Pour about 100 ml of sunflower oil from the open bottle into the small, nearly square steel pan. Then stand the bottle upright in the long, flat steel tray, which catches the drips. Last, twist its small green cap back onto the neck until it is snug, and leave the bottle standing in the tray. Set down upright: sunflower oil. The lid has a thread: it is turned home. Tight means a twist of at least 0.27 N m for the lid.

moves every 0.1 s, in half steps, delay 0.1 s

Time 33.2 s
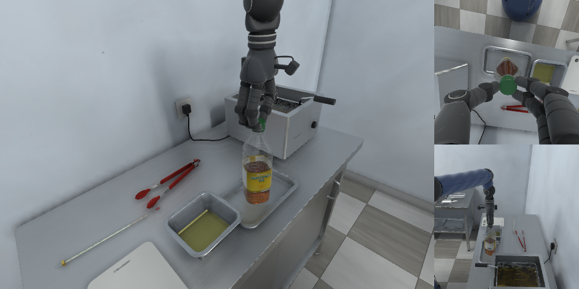C533 R523566380499600501423499436024t500476675i515524676m485520676e628462399

R506538496498598499500e496514501
R502528494498592499500e496512501
R502524494500592500500
R505526493500592500500
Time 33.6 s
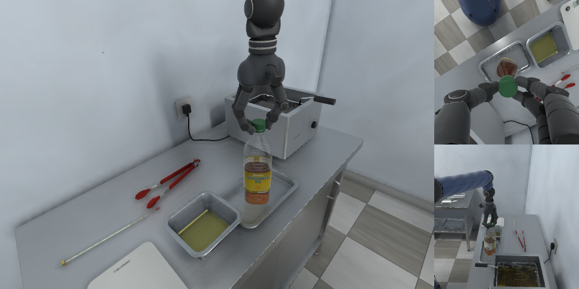C533 R523569380499600500400499490023t500476675i515525676m485520676e628462399

R504526495499582497500e497522503
R503526497499550497500e494510500
Re496510501
hold
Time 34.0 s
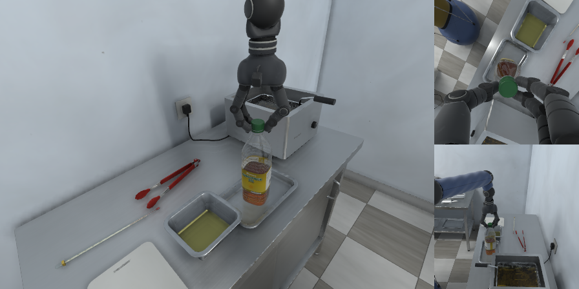C533 R523569379499600500406499535023t500476675i515525676m485520676e628464399

hold
R505516498t500512497i500491499m500491498e498502499
R505508498t500503499i500498500m500498500e497490497
R503504497t500499500i500501500m500501500e498480495
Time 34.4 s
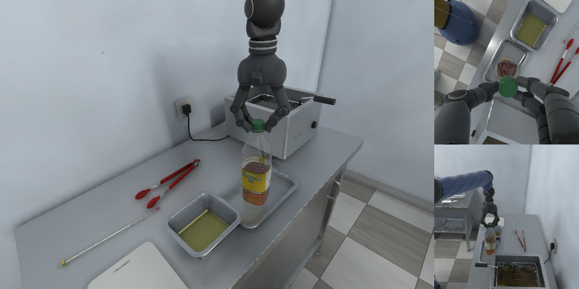C533 R523569379499600500406499535024t500476675i515526676m485520676e628463399

R504498495t500498500i500502500m500502500e496474492
R504496495501492498500t500497500i500503500m500503500e495468490
R502494494500478500500t500495500i500504500m500506500e493454485
R501490496500452500500t500494501i500506501m500510501e490430475
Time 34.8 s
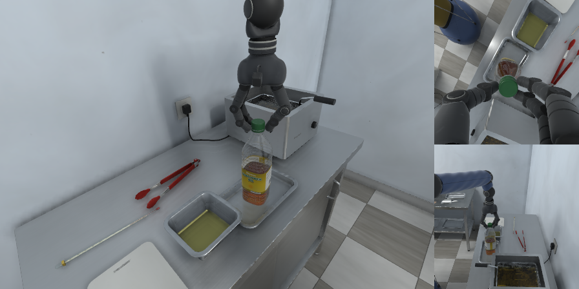C533 R523569380500600500405500531030t500473675i515529676m485523677e628457397

R501486496500430500500t500495501i500507501e490436475
R499484496500420500500i500503501e492456480
R499488496500418500500i500499501e495480490
R500490500500418500500t500499501e498492495
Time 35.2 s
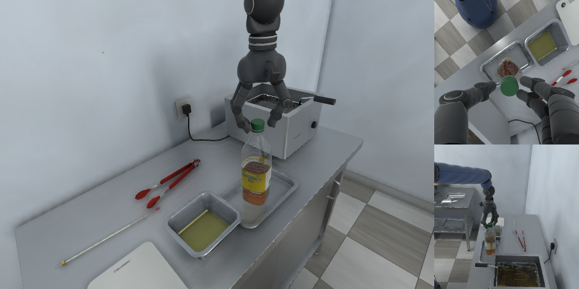C533 R524567379500600500402500482043t500467676i515535677m485531677e626444393

R500488500500424500500
R501492498500450500500t500499500
R499494496502478501500
Rm500501501
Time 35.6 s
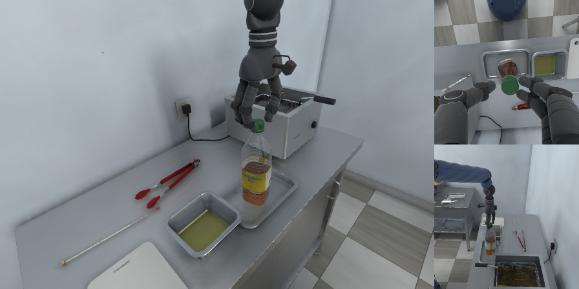C533 R524565380500600500419499441043t500466677i515533678m485532677e626441391

R499498496
hold
hold
R498496495t500504500i500496500m500495500
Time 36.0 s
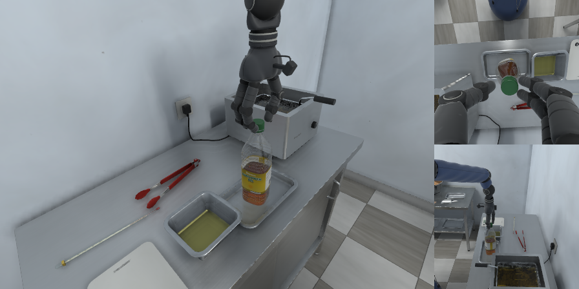C533 R523565380499600500420500441044t500466676i515533678m485533678e626441391

R496494494t500505500i500495500m500494500
Rm500494500
Rt500505500i500495500m500494500
Rt500505500i500495500m500494500
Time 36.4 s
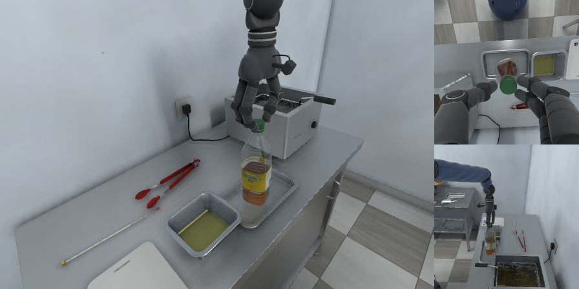C533 R523565379499600500419500441034t500471676i515528678m485527678e626441391

Rt500505500m500499499
Rt500499500i500495500
Rt500504498i500497499m500495498
R499502496500506500500t500510496i500492497m500489497
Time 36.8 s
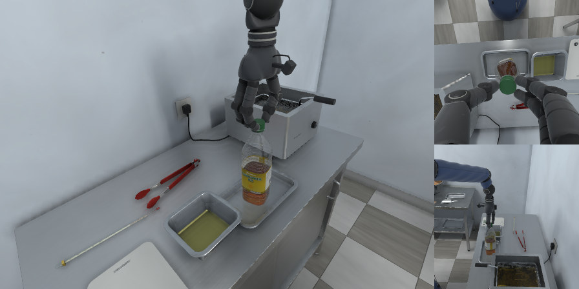C533 R523565379499600500419500441029t500473676i515525678m485525678e626441391

R499520496500536500500t500510497i500494498m500491498
R499536496500570500500t500511497i500493498m500491498e492550516
R504538495498590499500t500512497i500492498m500490498e494552517
R502528494498594499500t500514495i500491497m500488497
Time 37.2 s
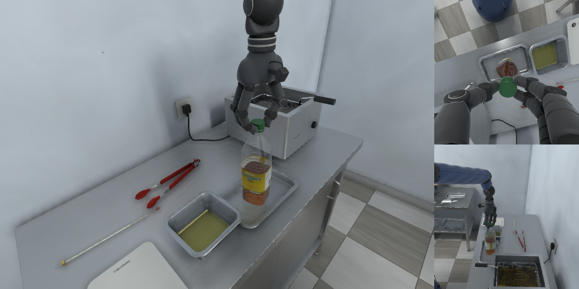C533 R523568379499600500405499470025t500475676i515523677m485523677e626445393

R501520496500592500500t500516494i500490497m500486496
R501520496501588498500t500518493i500489497m500484495e496542511
R501518496499558497500t500519493i500488497
hold
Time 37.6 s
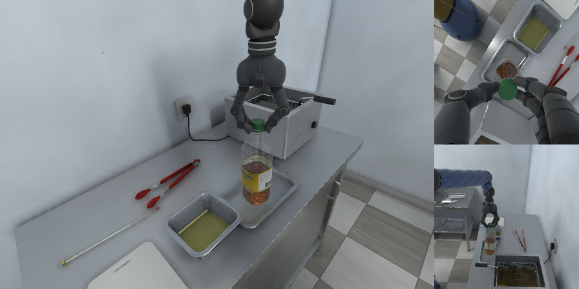C533 R523569379499600500405499531024t500476675i515522676m485524677e626452395

R501518496
hold
Rt500514496i500491498m500488497
R503512497500502500500t500505499i500497500m500496499
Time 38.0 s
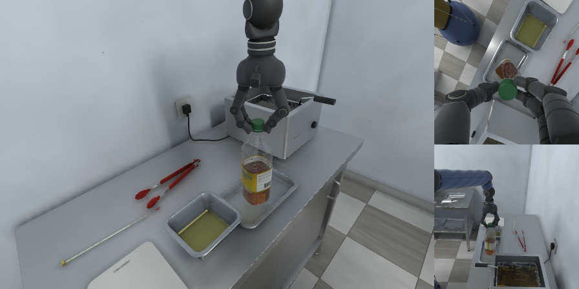C533 R523569379499600500406499535024t500476675i515522676m485524677e626452395

R503508497t500499500i500501500m500501500
R503504497500500500500t500498500i500502500m500502500e498498499
R501498496t500497500i500503500m500503500e496484494
R500484494t500496500i500504500m500504500e497474490
